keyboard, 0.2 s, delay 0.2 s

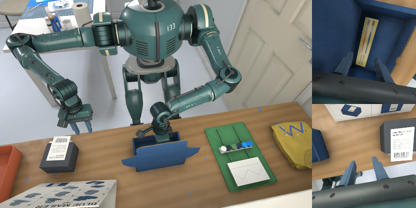R -297 665 383, 4 98 -18, -99 1 -17, 40. L 23 740 342, 3 98 -19, -17 19 97, 53. Base. Camera 1576, 0 79 62, 100 0 0

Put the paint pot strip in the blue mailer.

L> d42 r2 w18 i4 j1
